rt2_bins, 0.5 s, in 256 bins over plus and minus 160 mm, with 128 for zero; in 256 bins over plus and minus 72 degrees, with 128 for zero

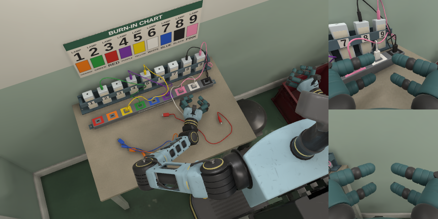R 420 -362 978, 100 1 -8, 1 -100 0, 21, tips 19 -19 109, 19 19 109, -19 19 109, -19 -19 109. L 498 78 886, 83 -54 -12, -55 -83 -3, 23, tips 19 19 109, 19 -20 109, -19 -20 109, -19 20 109. Base. Camera -35 433 2125, 39 -14 -91, -37 -93 -1

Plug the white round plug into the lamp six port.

0 128 128 128 128 128 128 207 128 128 128 128 128 128 128 128 128 128 128 128 64 164 124 140 142 87 203 128 128 128 128 128 128 128 128 128 128 128 128 128 128 128
